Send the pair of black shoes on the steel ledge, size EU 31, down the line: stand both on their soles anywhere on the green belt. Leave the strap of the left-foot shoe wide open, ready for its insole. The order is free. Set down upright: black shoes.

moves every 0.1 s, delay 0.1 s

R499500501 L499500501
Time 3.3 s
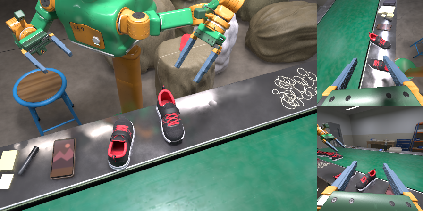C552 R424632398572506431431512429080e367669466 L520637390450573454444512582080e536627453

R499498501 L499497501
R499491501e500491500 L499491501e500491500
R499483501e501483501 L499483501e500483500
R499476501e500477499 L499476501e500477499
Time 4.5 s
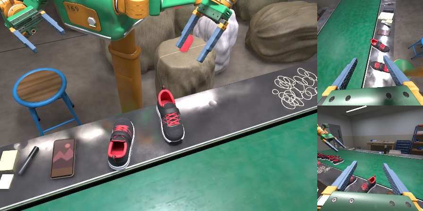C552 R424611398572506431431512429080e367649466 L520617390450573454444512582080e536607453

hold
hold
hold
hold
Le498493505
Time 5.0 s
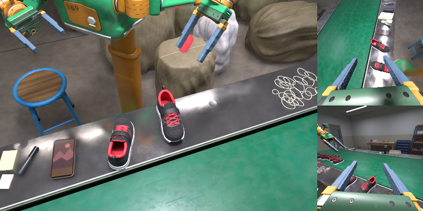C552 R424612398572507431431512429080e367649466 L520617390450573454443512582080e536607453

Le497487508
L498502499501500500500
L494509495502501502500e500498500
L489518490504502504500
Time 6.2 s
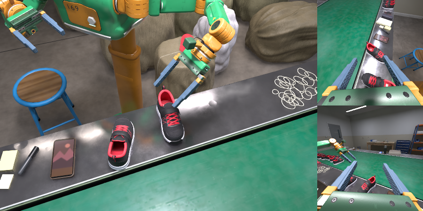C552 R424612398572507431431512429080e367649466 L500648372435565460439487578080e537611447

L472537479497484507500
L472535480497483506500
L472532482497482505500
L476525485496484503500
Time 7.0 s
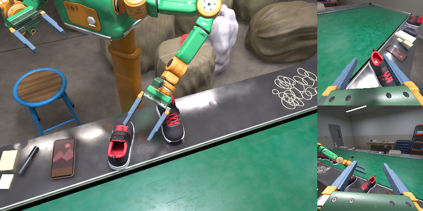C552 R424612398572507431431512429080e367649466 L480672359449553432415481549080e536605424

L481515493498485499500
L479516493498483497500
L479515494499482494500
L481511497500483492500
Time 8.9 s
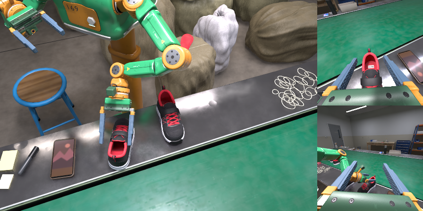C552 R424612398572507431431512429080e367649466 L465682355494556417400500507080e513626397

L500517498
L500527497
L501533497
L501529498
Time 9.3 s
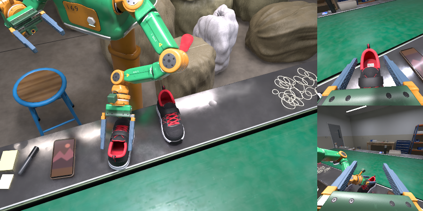C552 R424612398572507431431512429080e367649466 L465692353494556417400500507080e510631397

L501520500
L500510501
hold
hold
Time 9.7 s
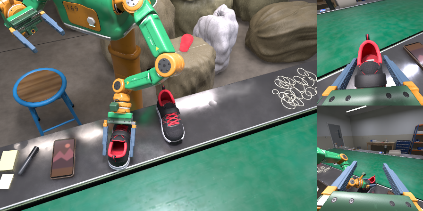C552 R424612398572507431431512429080e367649466 L465698353494556417400500507080e508633397

hold
L500499501500500500460
L500499501500500500460
L500500501500500500460
L500500501500500500490
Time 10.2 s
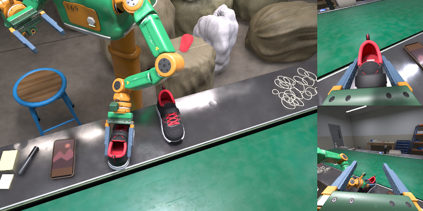C552 R424612398572507431431512429080e367649466 L465698353494556417400500507065e508633397

L500500501500500500490
L500500501500500500490
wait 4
L501490501
L503480500
L512472493500498500500
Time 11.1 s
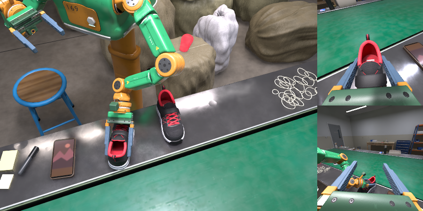C552 R424612398572507431431512429080e367649466 L465695353494556418400500507065e511631397

L524469486499495500500
L538479479499493500500
L546492474499492500500
L550499473499491500500
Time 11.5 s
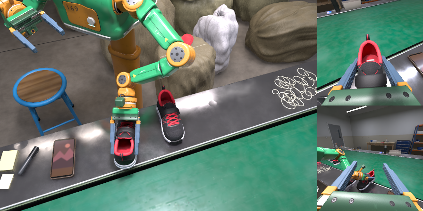C552 R424612398572506431431512429080e367649466 L475686347499556417400500502065e518624399

L551500473499491500500
L551500473500491499500
L550500473500490499500
L550499473500490500500
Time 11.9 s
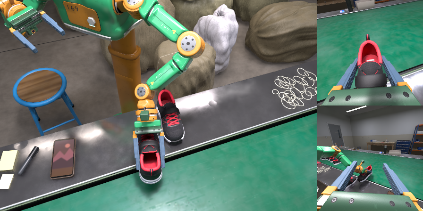C552 R424612398572507431431512429080e367649466 L496686335509556418401500489065e524619404

L550500473500491500500
L550500473500491499500
L548502475500491499500
L541512479500492500500
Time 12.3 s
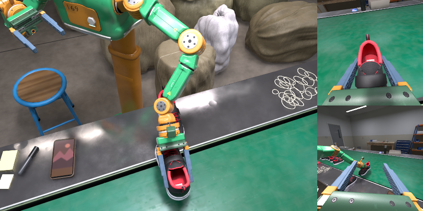C552 R424612398572507431431512429080e367649466 L520687320521556420403500475065e523619403

L530522485500494500500e478520485
L516526493500496499500e476523487
L505525499
L500521503
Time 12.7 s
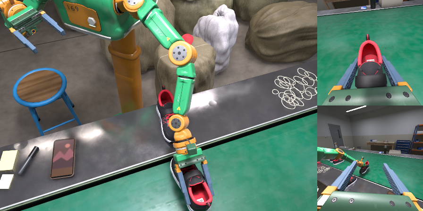C552 R424612398572507431431512429080e367649466 L531695314527556421405500468065e514628398

L499515504
L499508503
hold
hold
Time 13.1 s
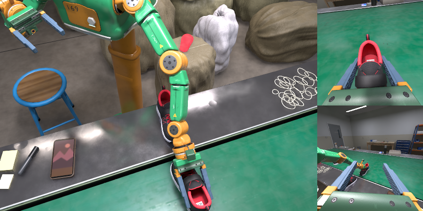C552 R424612398572507431431512429080e367649466 L531701314527556422406500467065e511632398

hold
L499501502500500500515
hold
hold
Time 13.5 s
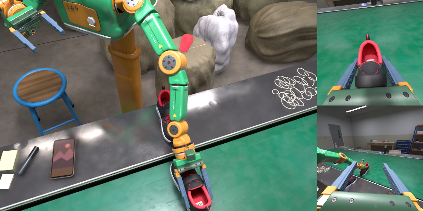C552 R424612398572507431431512429080e367649466 L531701314527556422405500467080e511632398

hold
hold
hold
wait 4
L499498502
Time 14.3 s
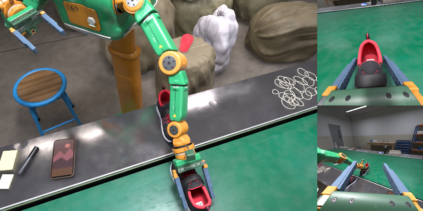C552 R424612398572507431431512429080e367649466 L531701314527556422405500467080e511632398

hold
hold
hold
L498493504
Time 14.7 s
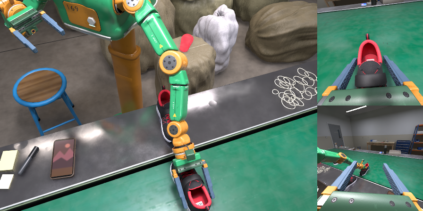C552 R424612398572507431431512429080e367649466 L531701314527556422405500467080e511632398

L497486508
L495477513
L494469516
L493464519
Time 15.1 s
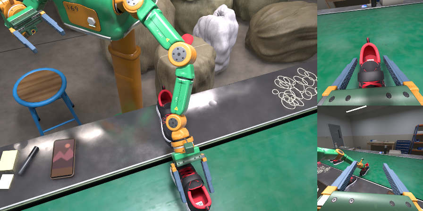C552 R424612398572507431431512429080e367649466 L529692319527556422406500467080e520622401

L493461519
L493462518499501500500
L494466515
L496474511
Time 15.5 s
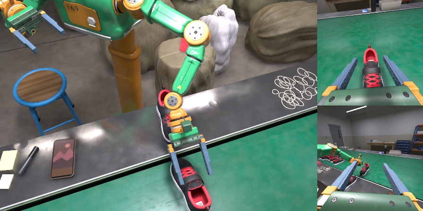C552 R424612398572506431431512429080e367649466 L527677327527556422405500468080e529612409

L497482507
L499490503
hold
L499499501
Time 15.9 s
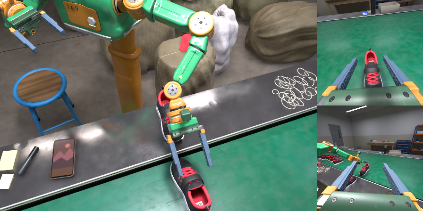C552 R424612398572507431431512429080e367649466 L526672328527556422405500468080e531610412

hold
hold
R499495502e500495500 L500494502e500496499
R499487502e500487500 L500486501e500487499
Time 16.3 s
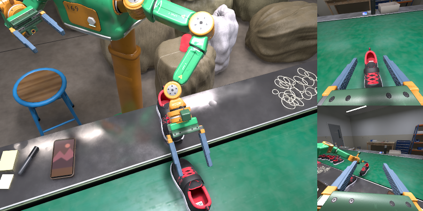C552 R424611398572507431431512429080e367648466 L526672328527556421405500468080e531609412

R500479502e500480498 L500479501e500480500
R500474502e499476496 L499475502e500478500
R500474501e499476496 L499473502e501478501
R499477501e500478499 L500476501e500479500
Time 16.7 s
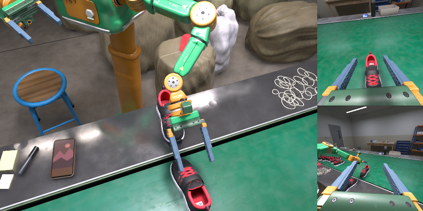C552 R424601398572507431431512429080e366639465 L526662328527556421405500468080e531600413

R499484502e503482505 L500484501e498481497
Re503491505 L499492501e498489496
hold
hold
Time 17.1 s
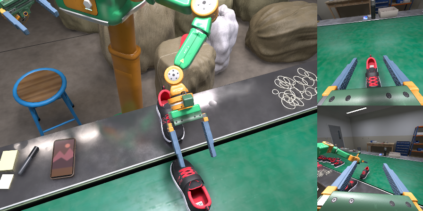C552 R424597398572507431431512429080e367634466 L526657328527556421405500468080e531595412

R499499501
L500499502
L500501502
L499509501501502500500
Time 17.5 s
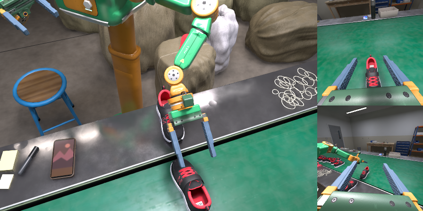C552 R424597398572507431431512429080e367634466 L526658328527556421405500468080e531595412

L498519501501504500500
L497532500501507501500
L495544501502511501500
L495549507501514502500
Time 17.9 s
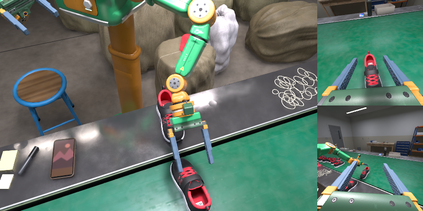C552 R424597398572507431431512429080e367634466 L525671328518557420402500478080e528599408

L496548517499515503500
L496538533497516505500
L495525546495515506500
L493509553494512507500
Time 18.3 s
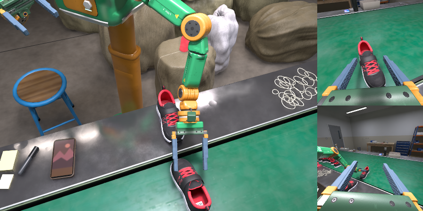C552 R424597398572507431431512429080e367634466 L524686337499555416400494497080e526606407

L492498555493509506500
L492491554494504505500
L491489553495501503500
L490489552496499501500
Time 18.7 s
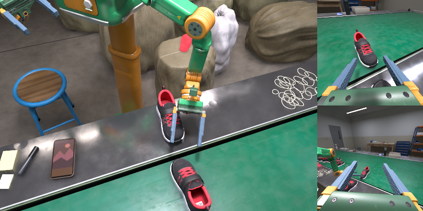C552 R424597398572507431431512429080e367634466 L521685363486547413401487508080e530606413

L489489553497496500500
L488491553499494500500
L486494552501492498500
L484499551504490496500
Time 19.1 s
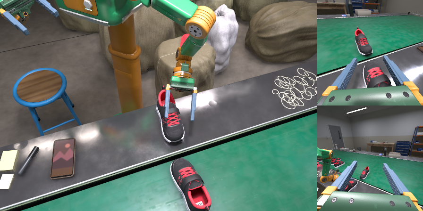C552 R424597398572507431431512429080e367634466 L516682386494546412401487500080e530610416

L482503550506488495500
L481507548507487495500e492531519
L481508543507488494500e492529526
L486507533506490495500e493521523
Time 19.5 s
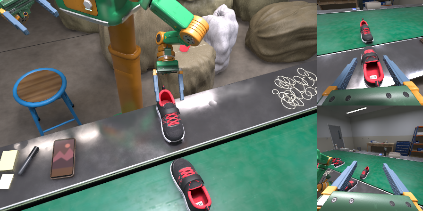C552 R424597398572507431431512429080e367634466 L509684406513554417402496482080e527622424

L491505522505493496500e495513517
R500500501 L495503510
L498501503
L500500500
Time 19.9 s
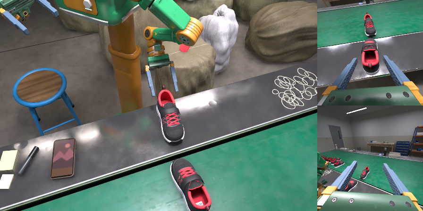C552 R424597398572507431431512429080e367634466 L506685412520557420403500476080e525626428

hold
hold
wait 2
L500501500
hold
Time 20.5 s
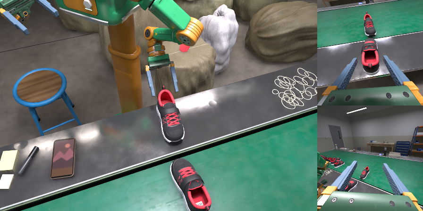C552 R424597398572507431431512429080e367634466 L506685412520557420403500476080e525626428

hold
hold
L501507496500499500500
L502515490e500500501
L504522484
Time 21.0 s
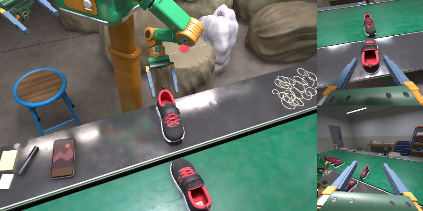C552 R424597398572507431431512429080e367634466 L507688410520557420403500475080e525626428

L505527482500499500500
L504524484
L503517489
L501508495
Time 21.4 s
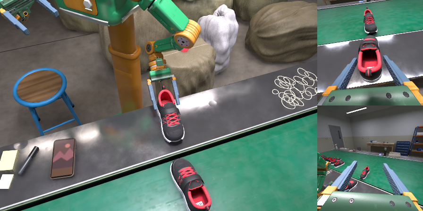C552 R424597398572507431431512429080e367634466 L509698403521556420403500474080e523628427

hold
L500500501
hold
L500500501500500500460
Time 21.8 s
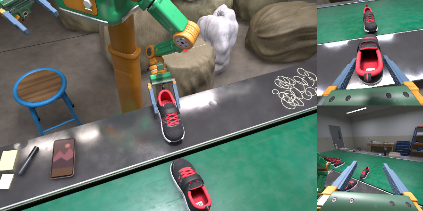C552 R424597398572507431431512429080e367634466 L509699402521557421403500474080e523628427

L500500501500500500460
L500500501500500500460
L500500501500500500490
L500500501500500500490
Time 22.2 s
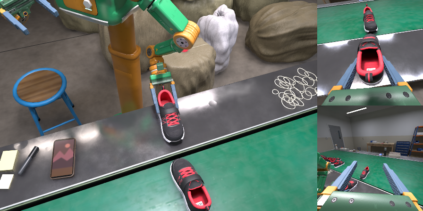C552 R424597398572507431431512429080e367634466 L509699402521557421403500474065e523628427

L500500501500500500490
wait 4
R499503498501500501460 L500491501
R498508495503500502460 L498480500500501500500
R496513491506500503461 L489470495500505500500
R494518488508501504500 L478466490499509500500
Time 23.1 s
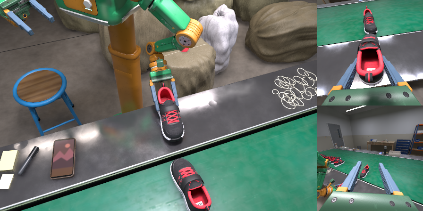C552 R423600396572512432431513429036e367633465 L507692402519558421403500477065e526624425

R493522484509501505500 L467473484498513500500
R492525482510501506500 L458484479498517500500
R492527481512501507500 L454490478498519500500
R492527480512501507500 L454491479499520500500
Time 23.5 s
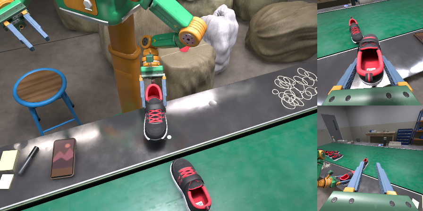C552 R421610387570528434429518432036e366630460 L491684394501558418400500499065e526621421

R491526481512501507500 L454492480499520500500
R491527482512501507500 L453491480499520501500
R492527482512501507500 L453491480499520501500
R492527481511501507500 L453491480499520500500
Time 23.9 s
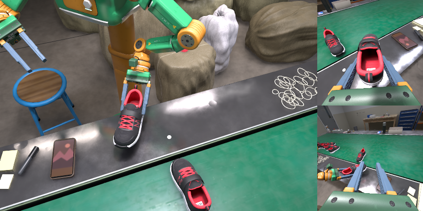C552 R418620380567543439427522436036e366627455 L474681386481558421403500524065e525620417

R491526482511501507500 L454492481499519500500
R491526482512501508500 L454491481499519501500
R491526482512501508500 L455491481499519501500
R492527482511502507500 L454491482499520501500
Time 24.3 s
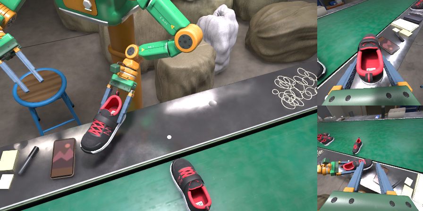C552 R414633370560562449424526441036e368621444 L453678377457558430415500552065e522619410

R496529483509502506500 L454491482499520501500
R500531484507501505500 L455490482499519501500
R503529488505501503500 L457491483499518500500
R505524492502501502500 L461491485499516500500
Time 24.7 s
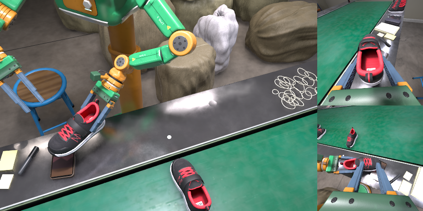C552 R413646362555571456421528445036e374618437 L434676369440558445433500574065e516618403

R505517495 L470492489499512501500
R504511498 L480493494499508501500
R503505501 L490496498499505501500
R501501502500500500500
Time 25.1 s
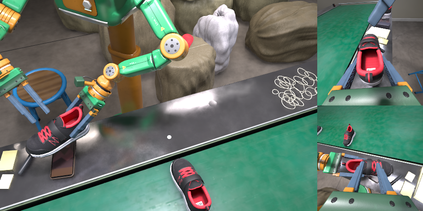C552 R415651360555571456421527445036e376619437 L425673366433557453443500582065e511617399

L499499501
hold
hold
L500499501
R499499503
